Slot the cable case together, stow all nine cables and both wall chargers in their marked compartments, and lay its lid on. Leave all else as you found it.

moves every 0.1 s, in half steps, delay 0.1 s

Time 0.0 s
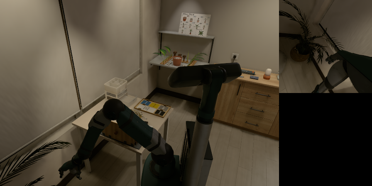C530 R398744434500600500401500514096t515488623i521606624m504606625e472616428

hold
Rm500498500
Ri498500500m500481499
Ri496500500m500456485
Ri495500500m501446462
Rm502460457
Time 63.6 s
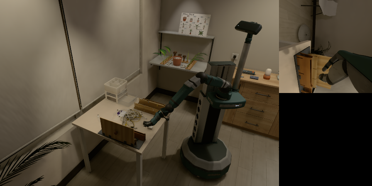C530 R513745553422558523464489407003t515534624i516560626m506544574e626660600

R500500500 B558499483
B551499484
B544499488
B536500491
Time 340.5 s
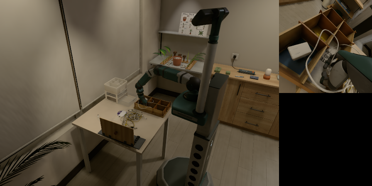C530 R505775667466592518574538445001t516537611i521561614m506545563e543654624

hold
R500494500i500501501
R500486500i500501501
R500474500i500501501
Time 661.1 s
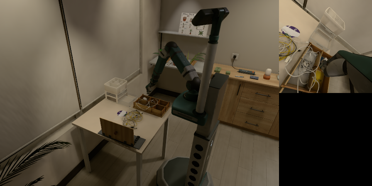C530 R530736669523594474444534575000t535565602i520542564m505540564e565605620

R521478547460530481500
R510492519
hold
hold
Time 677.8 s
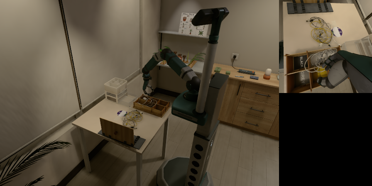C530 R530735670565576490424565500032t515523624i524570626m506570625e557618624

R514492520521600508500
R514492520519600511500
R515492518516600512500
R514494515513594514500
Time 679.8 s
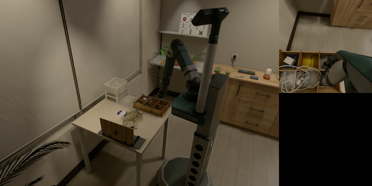C530 R550742656433574507573563527022t515529624i524565626m506566625e574600621

R507546481497562517500t500499500i500501500
R488554497498528508500
R485538505
R494514503
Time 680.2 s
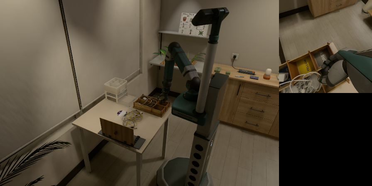C530 R549750655432569525572570504023t515528624i524566626m506566625e570608625

hold
hold
R495510501500498500500
R488520505
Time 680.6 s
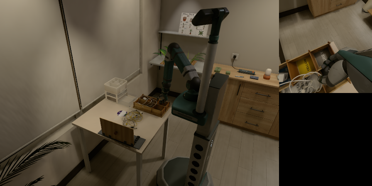C530 R549751655432569525572570505023t515528624i524566626m506566625e570608625

R485524505500498500500
R486522504500496500500
R486516504
R486514504
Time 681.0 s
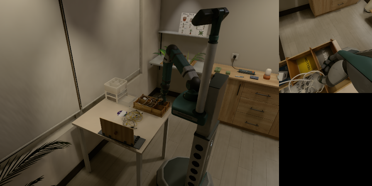C530 R546755656431569523572570506023t515528624i524566626m506566625e567612627

hold
hold
hold
Rm501504502
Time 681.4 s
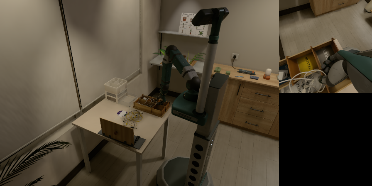C530 R545756656431569523572570506022t515528624i524566626m506563624e566614627

Rt500505500i500494500m500498501
Rm500497501
Ri500494499m500496500
Rt500504500i500494500m500495500
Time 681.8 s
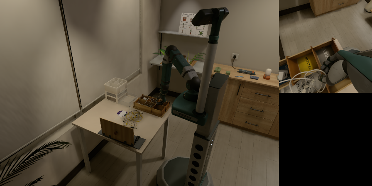C530 R545757656431569523572570506014t515532624i524561626m506561625e566614627

Rt500504500i500495500m500495500
Rt500504500i500495500m500496500
Rt500504500i500494500m500495500
Rt500504500i500494500m500495500
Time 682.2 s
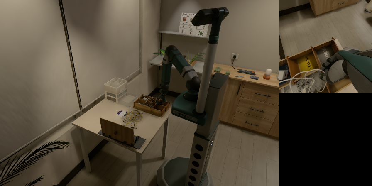C530 R545757656431569523571570506004t516536624i524555626m506555625e566614627

R500500500t499504500i500494499m500495500
Rt499504500i499495498m500495500
Rt500505500m500495500
Rt500506499
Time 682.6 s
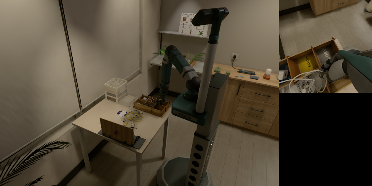C530 R545757656431569523571570506000t515539625i524549625m507550626e566614627

Rt500506500
Rt501508497m499495497
Rt501515494i498495498m499492495
Rt502519492i497492497m498489494
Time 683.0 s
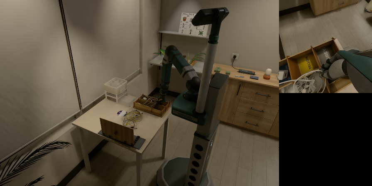C530 R545757656431569523571570506000t515540625i524549625m507549626e566614627

hold
hold
hold
hold
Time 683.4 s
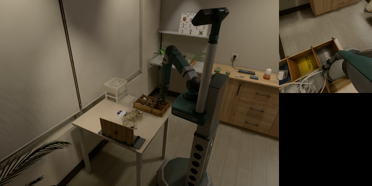C530 R545757656431569523571570506000t514544624i523548625m502547625e566614627

Rm503493496
hold
R500498500
R500492500m499491495
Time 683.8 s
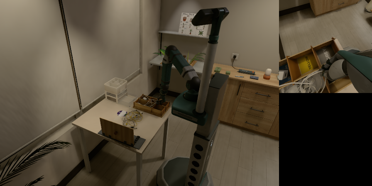C530 R545757656431569523571570506000t516544624i524549625m507548626e566614627

R500488500
R500484500
R500486500
hold
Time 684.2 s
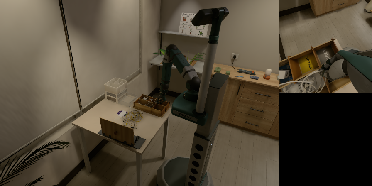C530 R545754656431569523571570507000t515544624i524549625m505548626e567612626

hold
hold
hold
hold
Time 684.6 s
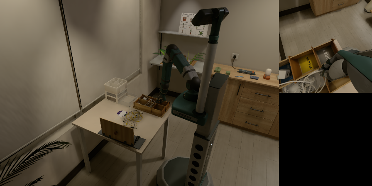C530 R545754656431569523571570506000t515544624i524549625m505548626e567611626

hold
hold
hold
R483484509499480495500
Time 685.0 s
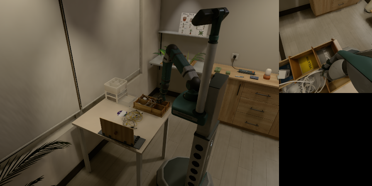C530 R545754656431569523571570506000t515544624i524549625m505548626e567611626

R465468517497460489500
R455460522496450486500
R453464521496446486500
R449478524504432486500
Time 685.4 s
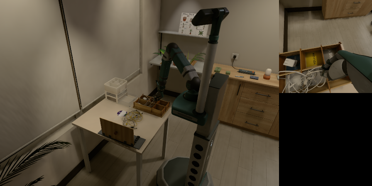C530 R537747659434575500572564528000t515544624i524549625m505548626e566607622

R444496525510414487500
R442510524514404487500
R441516521515402486500
R442518520517402487500
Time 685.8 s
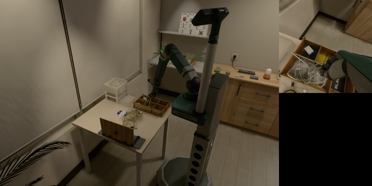C530 R528748663449581472549555567000t515544624i524549625m505548626e564609623

R443518518520402486500
R444518516520402486500
R444518513520402486500
R442518512522404485500
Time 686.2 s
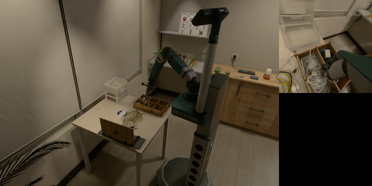C530 R518752666484589458497542591000t515544624i524550625m505548626e558617624

R443520511522404485500
R444522509525404485500
R449524508526410487500
R464534502528434496500
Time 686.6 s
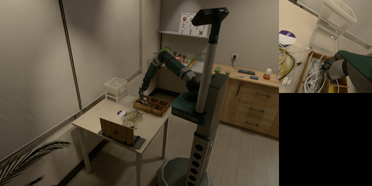C530 R507757669521595478436530571000t515545624i524550625m505547626e550626623

R480544498529462505500
R493548496528484516500
R501550494526496520500
R504550493525500521500
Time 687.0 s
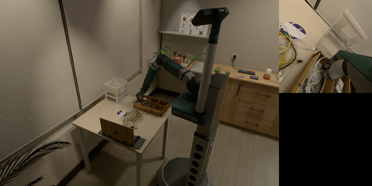C530 R504765670518598499423515562000t515545624i524550625m505547626e548631623

R506548494523500520500
R504530498515500514500
R504514498
hold
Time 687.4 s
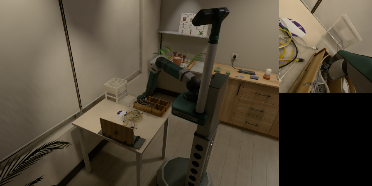C530 R504771670506599512422497563000t515545624i524549625m505547626e546637624

hold
hold
hold
hold
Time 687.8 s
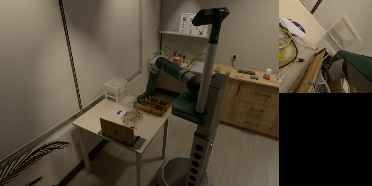C530 R504771670506599512422497563000t515544624i524549625m505547626e546637624

hold
hold
hold
hold
hold
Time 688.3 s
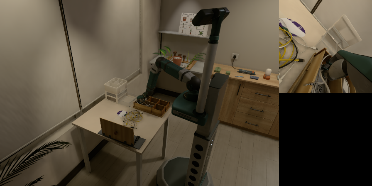C530 R504771670506599512422497563000t515544624i524549625m505547626e546637624

hold
R505514499
R508514498t501507497i499498499m501498497
R509514496t500492500i501509501m502512500
R510514494t500482501i501517501m501524502
R513512494t500479501i502520501m500521501
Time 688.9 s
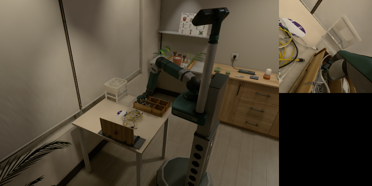C530 R504771669506599512422496563000t515542623i524551625m506553625e546637624

R513510494i501517500m500513499
R511508497i501520501
R508504498i500519501m500502500
R508498498i499518501
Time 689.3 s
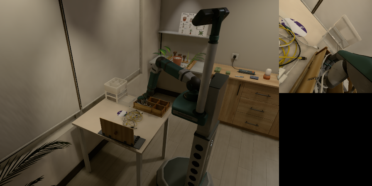C530 R506772668506599512422497563030t515524624i524565623m507571625e547636624

R507494500i499513501
R508484498i500507501m500499500
R509474496500502500500t500505499i500500501m500498499
R511464493t501512498i500493500m500495499
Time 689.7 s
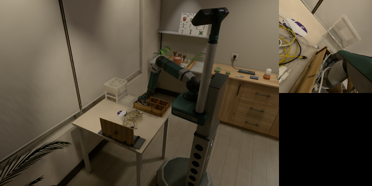C530 R507770667507599512423498563038t515523624i523581625m506571625e547635624

R508458493t501516496i500489499m500493498
R505454496t501512497
R503454499t499489502i501496501m500504501
R502468501
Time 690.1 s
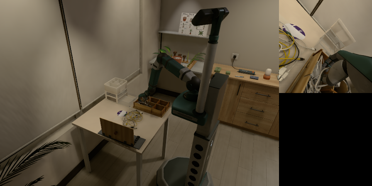C530 R509761666506599512423497564015t516538621i523571624m506564623e549624622

hold
hold
hold
hold
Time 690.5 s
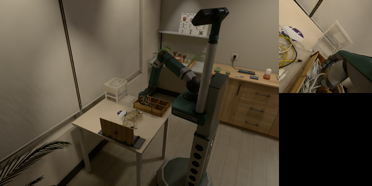C530 R509758666506599512423497564032t515523624i524571626m506570625e550623621

R500460500
R502420501498500499500
R510400503493504496500
R524410510483512493500
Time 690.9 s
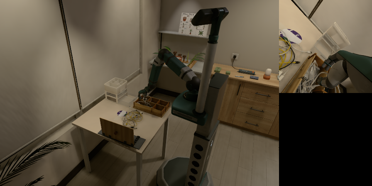C530 R509747666507599511423498564033t515523624i524571626m506570625e554612618

R552434526464526482500
R582460538447538472500
R599476544436546467500
R598482543437546468500
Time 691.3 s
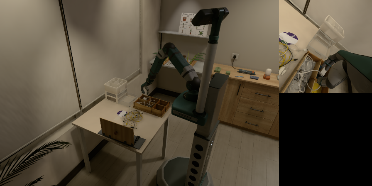C530 R519736669518598488435521573033t515523624i524571626m506570625e561605617

R565488528459530479500
R528496512
R506500501
hold
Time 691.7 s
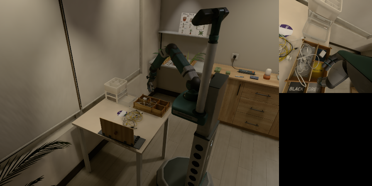C530 R533733673526586456457551574033t515523624i524571626m506570625e566609624

hold
hold
hold
R501502503
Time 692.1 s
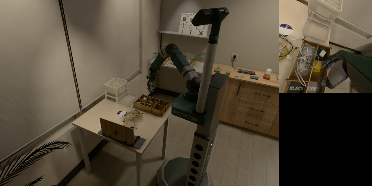C530 R533733674526586456457551574033t515523624i524571626m506570625e566609624

R501502503
hold
hold
R498506511495538501500t500505500i500495500m500496500
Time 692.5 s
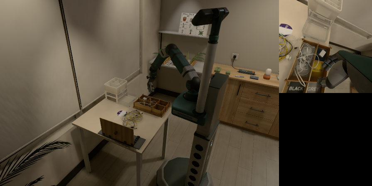C530 R533733674526586456457551574033t515523624i524571626m506570625e566610624

R499514522490574501500i500497500m500499500
R500518528488592500500i500496500m500497500
R499518525488590500500t500504499i500497499
R499518525489592498500t500501500i500499500m500498500
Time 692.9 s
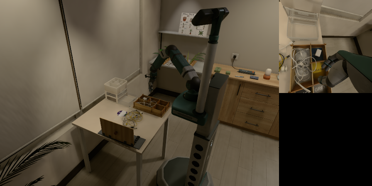C530 R532736677504583444490556582026t515527624i524567626m506568625e566614627

R499520522489592496500t500504499i500497499m500498499
R493528519490590494500t500498500i500501500m500501500
R490538513492580493500t500498500i500501500m500500501
R487548499496550495500t500498501m500500501
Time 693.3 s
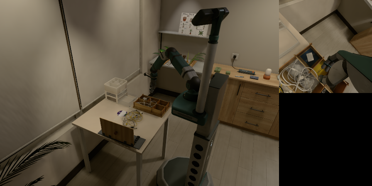C530 R530741682467579448547562563022t515529624i524565625m506566625e566622632

R485550489
R488534488
hold
hold
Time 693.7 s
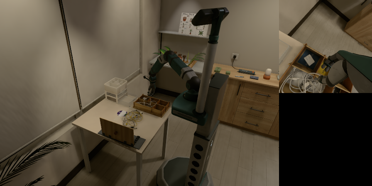C530 R527749681461579453557561555023t515528624i524566625m506566626e563627632

hold
hold
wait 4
R492512493
R486526487500498500500
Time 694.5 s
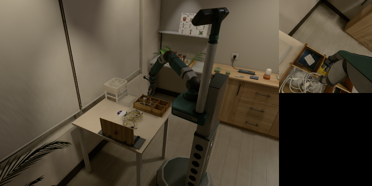C530 R527749681461579453557561555023t515528624i524566625m506566626e563626632

R486530485500496500500
R487524486500496500500
R493514492
R498506496
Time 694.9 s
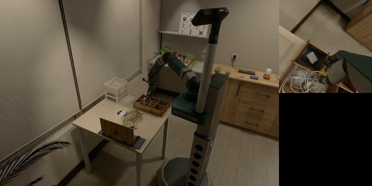C530 R524754678462579452555561556023t515528624i524566625m506566626e561630632

hold
hold
Rt500506500i500496500m500495500
hold
Rt500505500i500496500m500494500
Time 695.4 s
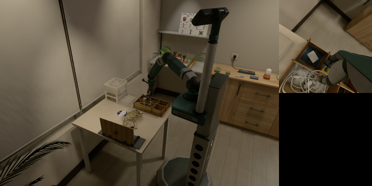C530 R524755678462579452555561556021t515529625i524565625m506565626e561630632

Rt500505500i500496500m500494500
Rt500505500i500496500m500494500
Rt500505500i500496500m500494500
Rt500505500i500496501m500494500
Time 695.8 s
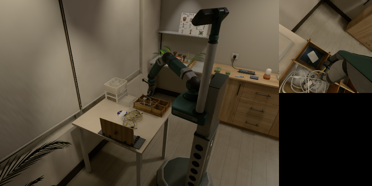C530 R524755678462579452555561556008t515536625i524560625m506557626e561630632

Rt500505499i500496500m500495499
Rt500505500i500494500m500496500
Rt500505500i500493500m500495500
Rt500505500i500494499
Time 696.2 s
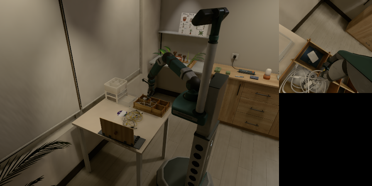C530 R524755678462579452555561556000t515541625i524554626m507551626e561630632

Rt500506499i499494499m500498499
Rt500509497i498495498m499495497
Rt501515494i497492497m499492495
R500498500t501519492i497491496m499490494
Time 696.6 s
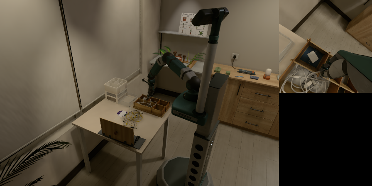C530 R524755678462579452555561556000t516542626i525551626m507550626e561630632

R500494500t502518493m499492496
R500490500
R500486500
R500486500
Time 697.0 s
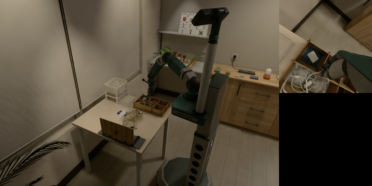C530 R524754678462579452555561556000t515543625i525552626m507548625e561629632

R500490500
hold
hold
hold
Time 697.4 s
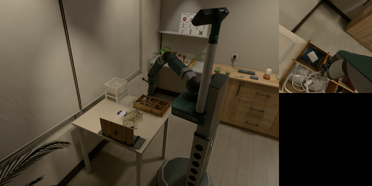C530 R524752678462579452555561556000t515543625i525552626m507548625e561628632

R476498493508464507500
R452498486517428510500
R441502482523406511500
R446510482524402510500
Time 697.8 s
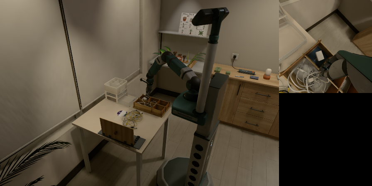C530 R517752675478582447523557579000t515543625i525552626m507548625e558627629

R451514481526400506500
R454516480529400503500
R452516479532400500500
R455520478535404500500
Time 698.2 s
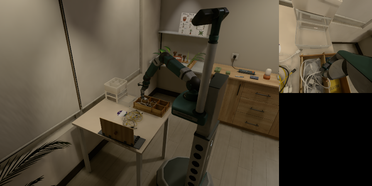C530 R509755672511591461461540583000t516543625i525552626m507548625e552628626

R465530480537426503500
R480542483538452510500
R492550486532476516500
R501554491528492519500
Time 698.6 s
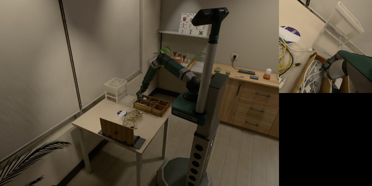C530 R504763670516598491430518569000t516543625i525552626m507547625e548631623

R503552495526500522500
R503550495525500521500
R503532495515500514500
hold
